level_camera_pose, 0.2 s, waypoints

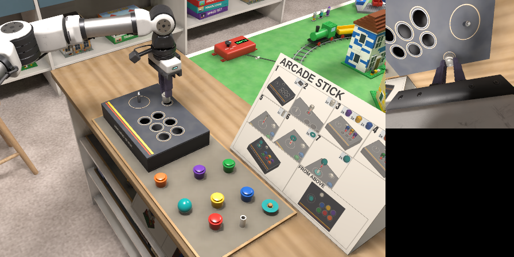R -80 667 976, 0 100 0, -56 0 83, 17. Camera 773, 0 64 77, 100 0 0
R480667494500600500444500583017

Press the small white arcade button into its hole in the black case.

R480670494500600500444500583000
